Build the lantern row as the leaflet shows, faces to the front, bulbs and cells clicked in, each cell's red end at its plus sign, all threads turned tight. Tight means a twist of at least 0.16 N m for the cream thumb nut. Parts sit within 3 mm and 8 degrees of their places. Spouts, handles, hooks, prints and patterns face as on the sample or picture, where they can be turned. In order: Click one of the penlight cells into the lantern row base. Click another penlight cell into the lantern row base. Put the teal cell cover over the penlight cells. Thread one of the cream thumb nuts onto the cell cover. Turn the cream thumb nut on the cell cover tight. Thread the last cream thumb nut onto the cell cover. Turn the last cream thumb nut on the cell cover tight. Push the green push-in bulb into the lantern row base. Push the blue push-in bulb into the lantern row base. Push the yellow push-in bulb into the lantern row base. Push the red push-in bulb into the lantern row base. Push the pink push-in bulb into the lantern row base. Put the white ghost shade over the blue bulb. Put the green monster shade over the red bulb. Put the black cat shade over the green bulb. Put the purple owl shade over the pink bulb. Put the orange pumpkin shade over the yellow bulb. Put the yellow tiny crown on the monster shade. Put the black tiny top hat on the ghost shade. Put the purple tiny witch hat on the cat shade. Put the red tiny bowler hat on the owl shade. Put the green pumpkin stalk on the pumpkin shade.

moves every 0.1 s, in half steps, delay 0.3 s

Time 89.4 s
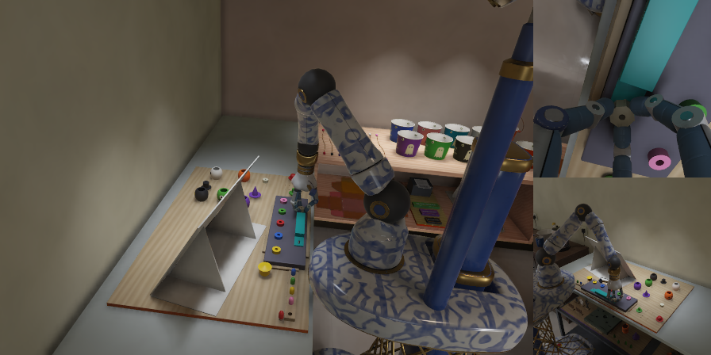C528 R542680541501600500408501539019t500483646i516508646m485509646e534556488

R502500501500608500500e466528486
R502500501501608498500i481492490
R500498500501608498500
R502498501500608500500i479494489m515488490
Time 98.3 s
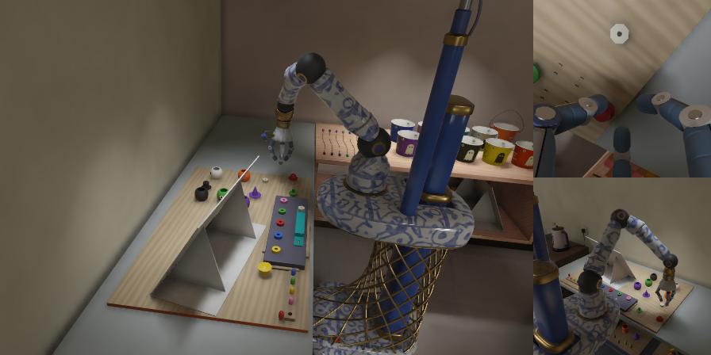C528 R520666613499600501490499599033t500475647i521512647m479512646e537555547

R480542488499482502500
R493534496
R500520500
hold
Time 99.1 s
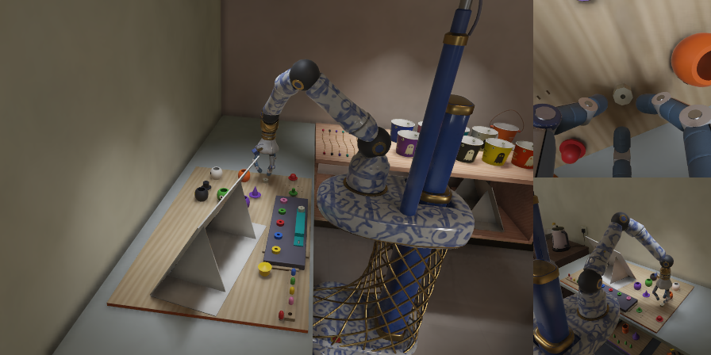C528 R509675606499600500458499591033t500475647i521512647m479512646e533561547

R498540501
R500538500
R502530501
R500520500
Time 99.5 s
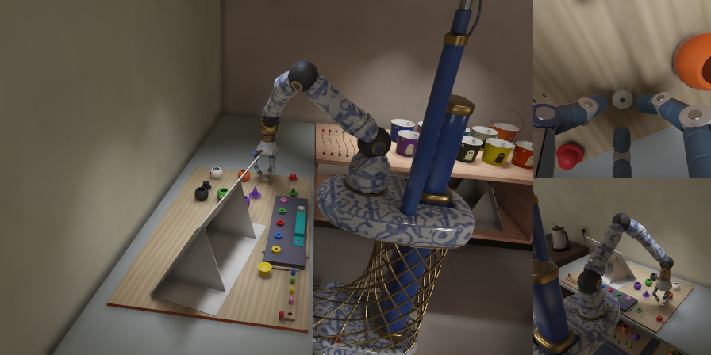C528 R508680606499600500457499590033t500475647i521512647m479512646e530564549

hold
hold
Rt500503500i497499500m502499500
Rt500505500i495497500m504498500
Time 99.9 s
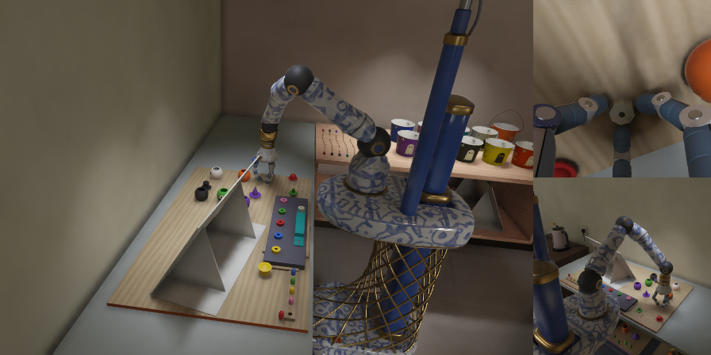C528 R508686606499600500457499590033t500475647i521512647m479512646e529566550

Rt500505500
Rt500505500i495497500m504498500
Rt500504500m504498500
Rt500501499i498499499m501499499
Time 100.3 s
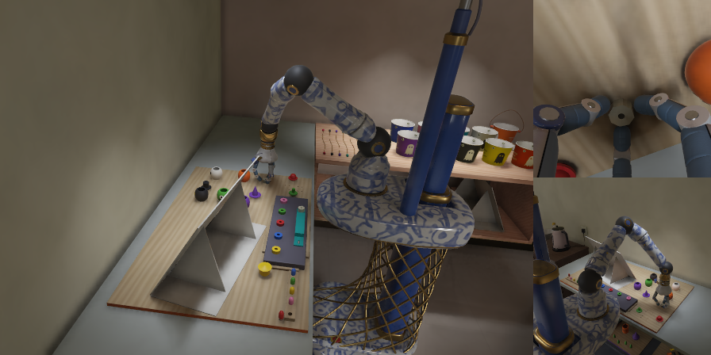C528 R508686606499600500457499590025t500480647i517510647m481511647e529566550

Rt500504498i494497497m505497497
Rt500507496i490494494m509495495
Rt500509496i489493494m511494495
Ri490494495
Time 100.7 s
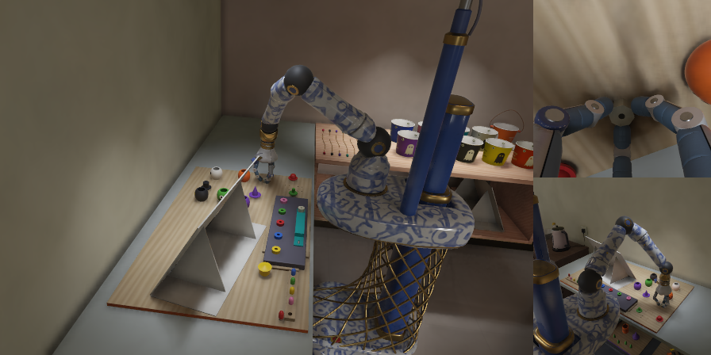C528 R508686606499600500457499590021t500481646i516509647m483510646e529566550

Rm509494496
hold
hold
R500480500
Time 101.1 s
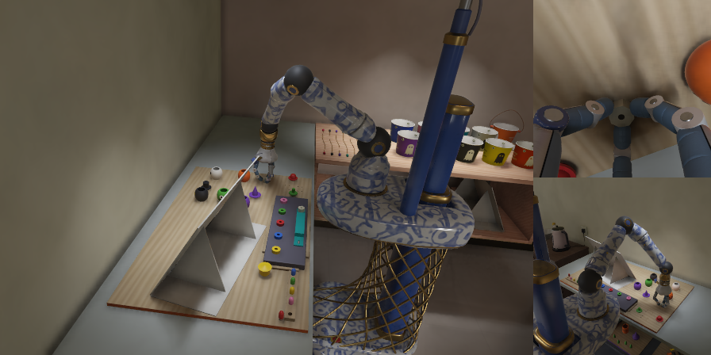C528 R508686606499600500457499590020t500482646i515509646m484509646e529566550

R501458498501498498500
R504440487501484498500
R508436473500468500500
R509452459500452500500e541456472
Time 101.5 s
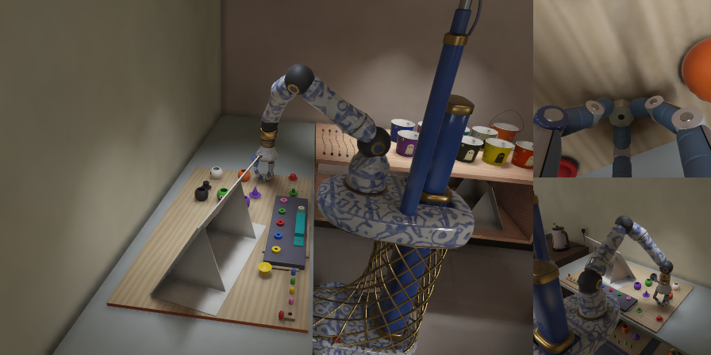C528 R508681606499600501457499590020t500482646i514509646m484509646e530563549

R512472449498440499500e536462475
R511488445498434499500
R514494444498432499500i491493495m510494495
R514498444500434500500
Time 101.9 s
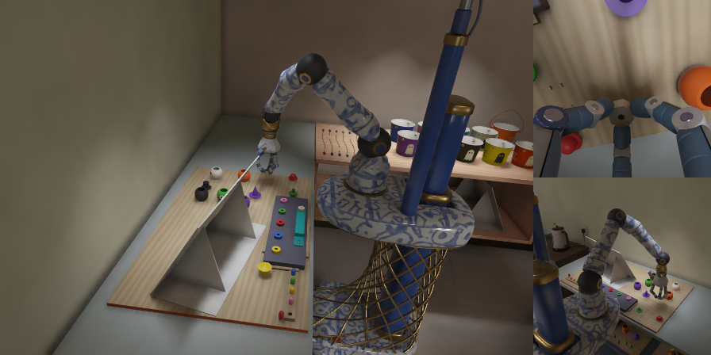C528 R510671597499600500429499571020t500482646i514509646m484509646e539554544

R511500445500436500500
R512500443500434500500
R514498444498434499500
R513498446498434499500
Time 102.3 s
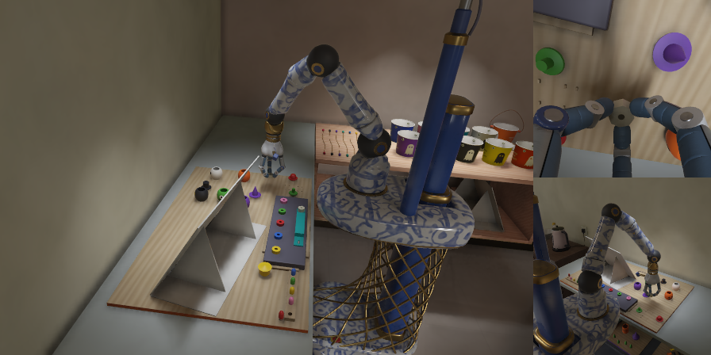C528 R513670585499600500404499528020t500482646i515509646m484509646e547547542

R513500446500434500500e524486488
R514500444500434500500
R514500444499434498500
R513500446499436498500
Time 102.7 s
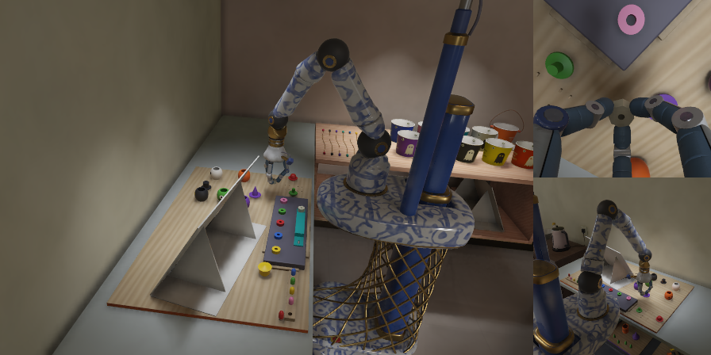C528 R515670575499600499401499484020t500482646i515509646m484509646e552543541

R511500445498436499500
R512498443498434501500
R512498443500434500500
R513500446500434500500
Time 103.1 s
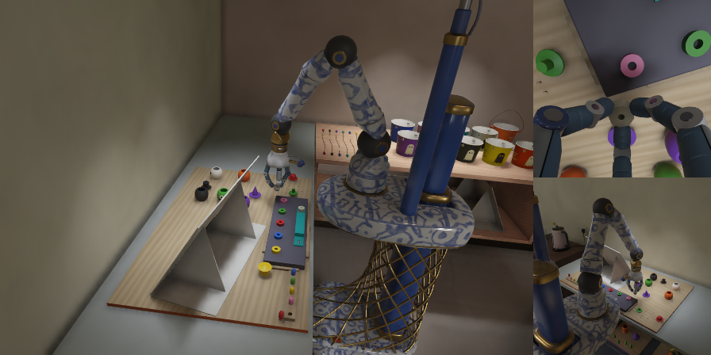C528 R519670561500600499425500434020t500482646i515509646m484509646e558540539

R513500446498434499500
R513500446498436499500
R513498446498436499500
R511498445498434499500
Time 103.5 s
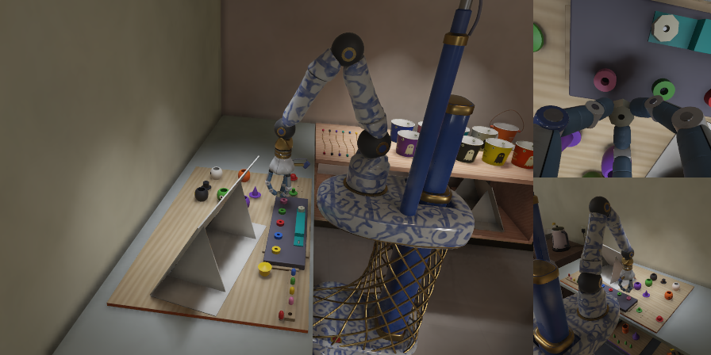C528 R521670550500600499460500408020t500482646i515509646m484509646e561538538

R513500446498434499500e511498484
R514500444500434500500
R514500444499436502500
R511498445498434501500
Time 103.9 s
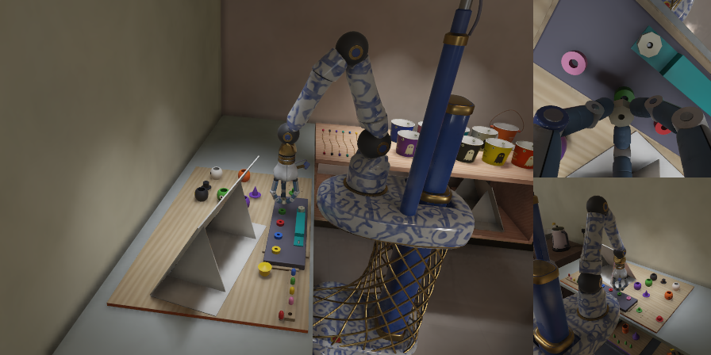C528 R524670536501600499516499401020t500482646i515509646m484509646e565537535

R511498447498434499500
R511500445498434499500
R514500444498436499500
R513500446500436500500
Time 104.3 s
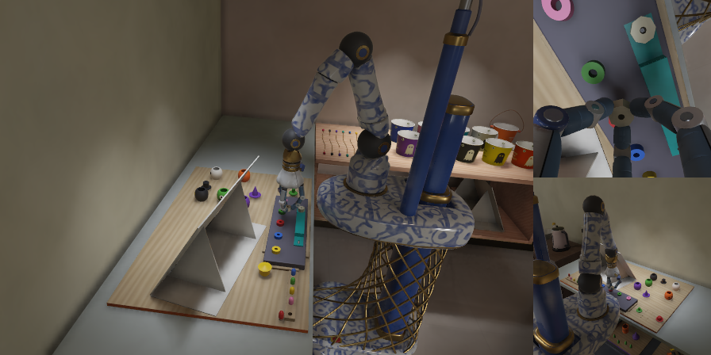C528 R527670526501600500556499417020t500482646i515509646m484509646e566537533

R513500446500434500500i492493496m509493496
R512500443498434499500
R511498445498434499500
R513498446498434499500
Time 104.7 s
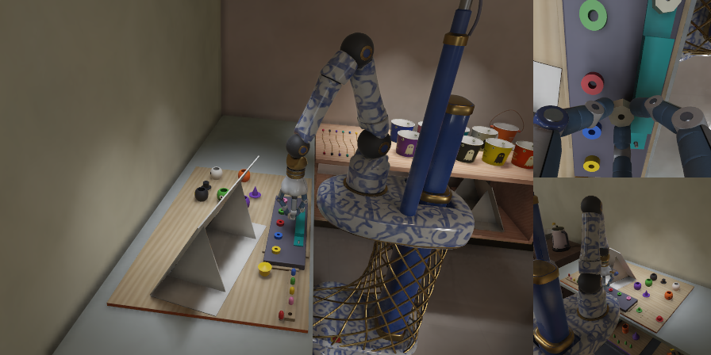C528 R530670513501600501589499454020t500482646i515509646m484509646e567537531

R513500446498436499500e497506481
R513502447498438499500
R512506451498444499500
R507516469498464499500
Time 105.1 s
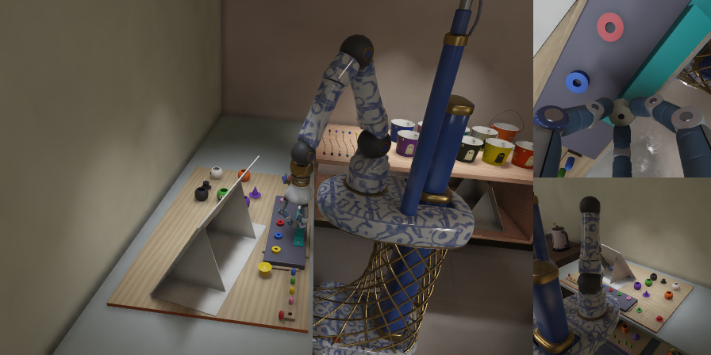C528 R533670500501600501600499508020t500482646i515508646m484509646e566538526

R502524484499482502500
R502518494
hold
hold
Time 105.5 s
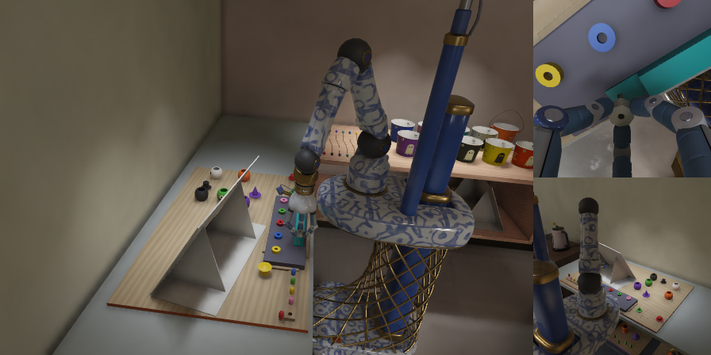C528 R534673492501600501593499536020t500482646i515508646m484509646e564540524

hold
R499506504
R498512506
R499514504
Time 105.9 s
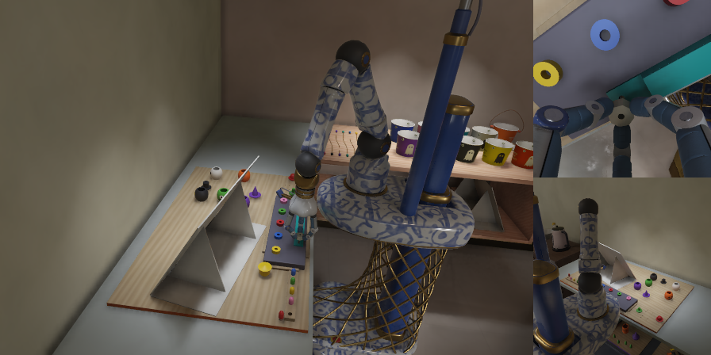C528 R535674492500600501593500537020t500482646i515508646m484509646e562541522

R499512502
R500512500
R500510500
R500506500
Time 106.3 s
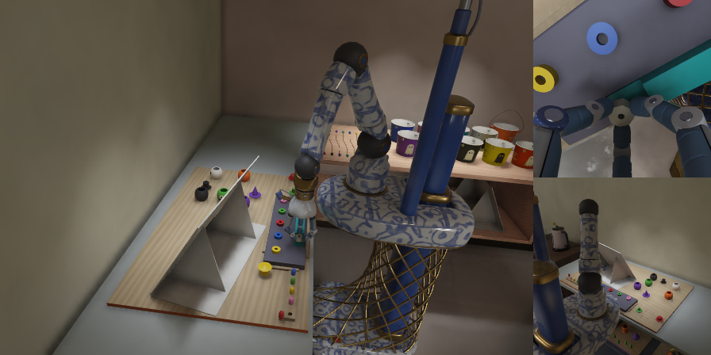C528 R534677493500600501593499537020t500482646i515508646m484509646e561543521

hold
hold
R500500500500532500500
R500500500500566500500
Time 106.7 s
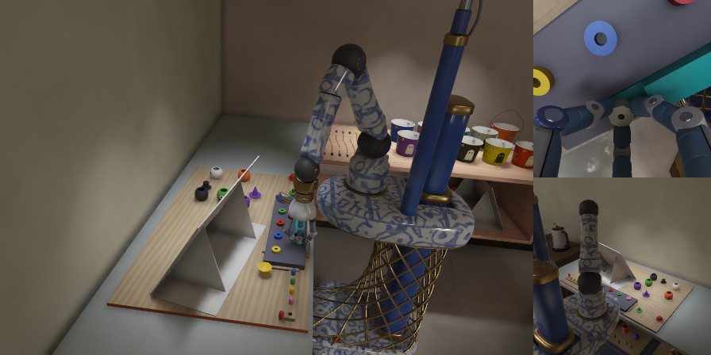C528 R534679493500600501593500537020t500482646i515508646m484509646e560543520

R500500500502588501500m508492495
R499500502502602501500
R498500501501610502500e523500471
R498500501501610502500
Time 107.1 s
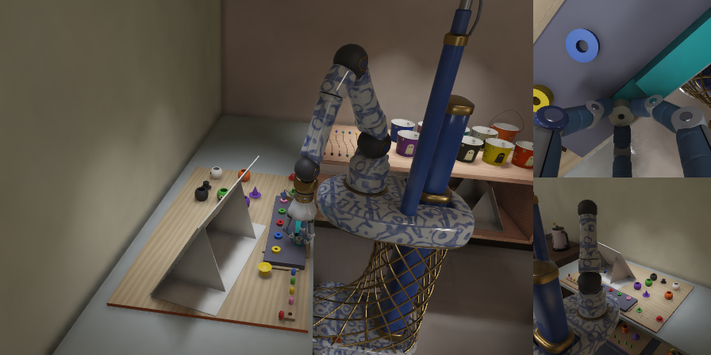C528 R535679493500600501600500497020t500482646i515508646m484509646e561543518

R500500500502610501500
R499500502502610501500
R498500501501610502500e523504471
R499500502501610502500
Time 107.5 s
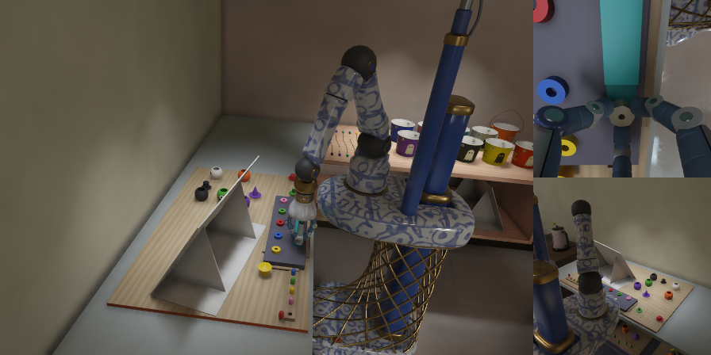C528 R535679493500600501566501425020t500482646i515509646m484509646e566543512

R499500502502608501500
R499500502502610501500
R499500502502608501500i490493495e525510470
R499500504501610502500
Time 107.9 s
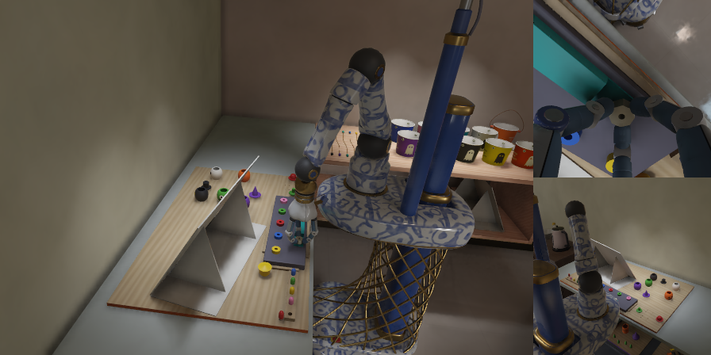C528 R534679492500600501489501401020t500482646i515509646m484510646e570544507

R499500504501610502500
R499502504502610501500
R499502504502610501500e524514465
R501500502502608501500
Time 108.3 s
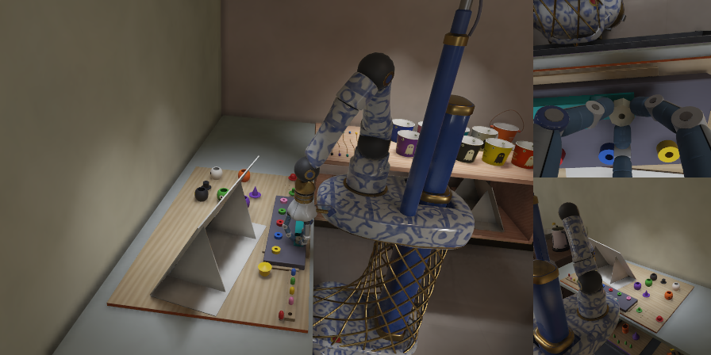C528 R534679492500600501420501440020t500482646i516508646m484509646e575546501

R501500502502608501500
R501502502502610501500
R501502502504610501500e529522464
R501502502504608501500
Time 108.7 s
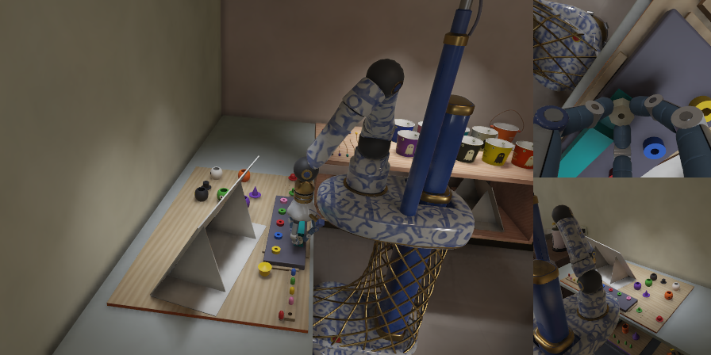C528 R534679492501600501400501508020t500482646i516508646m485509646e579548496

R501502502502610501500
R501502502502610501500e526526468
R501502502502610501500
R502502501504608501500
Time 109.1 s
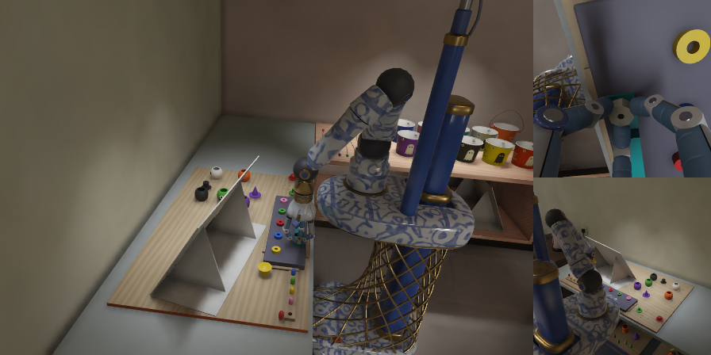C528 R534679493501600501447500584019t500482646i515508646m484509646e586553488

R502502501502608501500e528530468
R502502501501610502500
R500502500502610501500
R499502502502610501500e520530474
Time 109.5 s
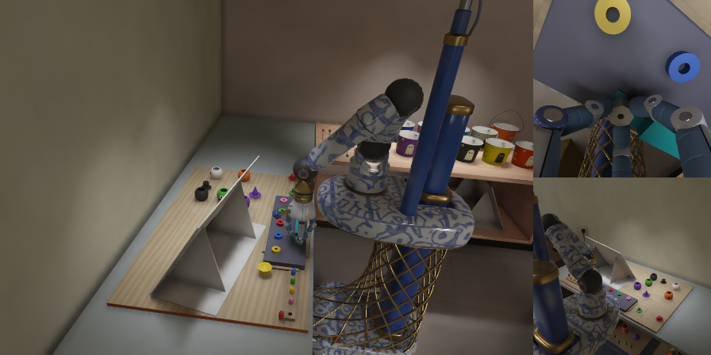C528 R534679493501600501515499599019t500482646i515508646m484509646e590558483

R500502500502610501500
R500502500502604501500
R499502502502582501500e513526483
R500502500502556501500
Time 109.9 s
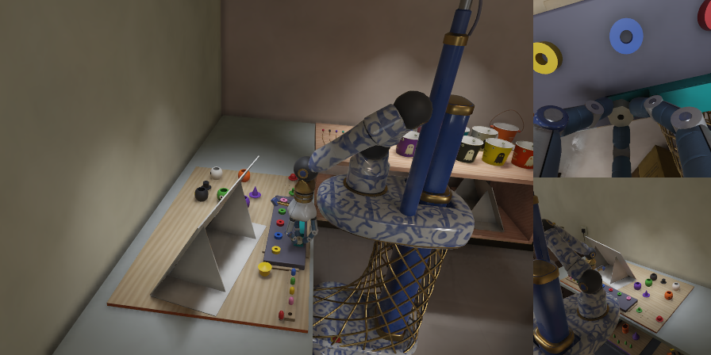C528 R534679493500600500583500555020t500482646i515508646m484509646e595564478

R498502499502528501500
R498502501
hold
hold
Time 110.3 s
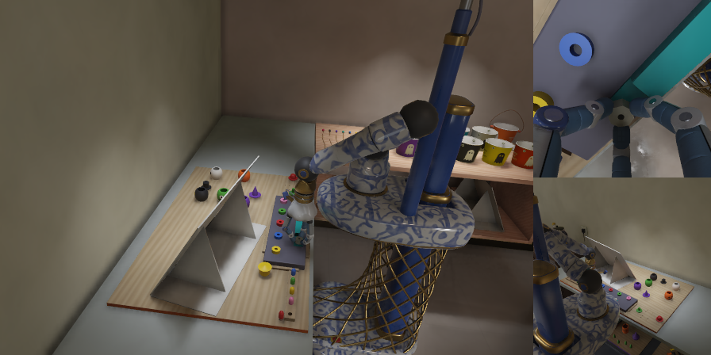C528 R535679493500600501600500505019t500482646i515508646m484509646e598568474

Rt500504499i496497498m504496498
R499500502t500499500i500499500m501500500
R499498502i501500500m499500500
R499494502t500498500i501501500m499500500
R498490501t500498500i502501500m498501500
R500488500500494500500t500497500i502501500
R500492500498466499500t500496500i505503500m496502500
